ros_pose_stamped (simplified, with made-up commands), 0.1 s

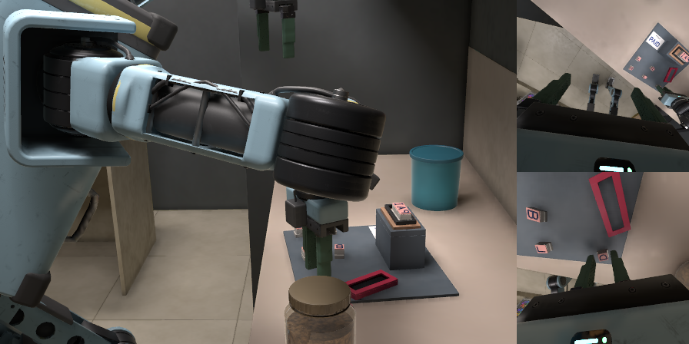R 392 -248 46, 1 -1 -100, 3 -100 1, 28. L 486 111 335, 0 0 -100, 0 -100 0, 110. Base. Camera -14 -1075 509, 34 89 -32, 93 -37 -4
right_pose: {position: {x: 0.3925, y: -0.2482, z: 0.0465}, orientation: {x: 1.000, y: 0.017, z: 0.004, w: 0.004}}
right_gripper: {position: 0.0282}
left_pose: {position: {x: 0.4863, y: 0.1106, z: 0.3346}, orientation: {x: 1.000, y: 0.000, z: 0.000, w: 0.000}}
left_gripper: {position: 0.1100}
base: {forward: 0.0000, left: 0.0000, turn_left: 0.000}

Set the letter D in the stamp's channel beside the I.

right_pose: {position: {x: 0.3925, y: -0.2482, z: 0.0430}, orientation: {x: 1.000, y: 0.017, z: 0.004, w: 0.004}}
base: {forward: -0.0001, left: 0.0002, turn_left: 0.000}
